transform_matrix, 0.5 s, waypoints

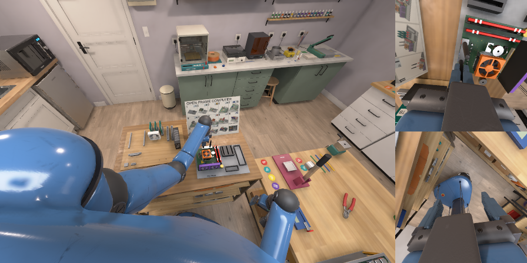R 300 -240 986, 0 0 -100, -26 -97 0, 94. L 583 157 958, -1 0 -100, -89 -45 0, 9. Base. Head 20 52. Camera 101 26 1733, 58 21 -79, 34 -94 0
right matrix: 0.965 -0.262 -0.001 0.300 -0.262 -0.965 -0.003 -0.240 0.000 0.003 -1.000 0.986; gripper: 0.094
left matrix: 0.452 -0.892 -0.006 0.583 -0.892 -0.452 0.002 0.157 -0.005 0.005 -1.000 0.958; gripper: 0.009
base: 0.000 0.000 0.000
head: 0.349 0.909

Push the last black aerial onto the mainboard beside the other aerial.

right matrix: 0.965 -0.262 0.000 0.300 -0.262 -0.965 -0.003 -0.240 0.000 0.003 -1.000 0.986
left matrix: 0.452 -0.892 -0.005 0.583 -0.892 -0.452 0.002 0.157 -0.004 0.004 -1.000 0.949; gripper: 0.000
head: 0.347 0.909
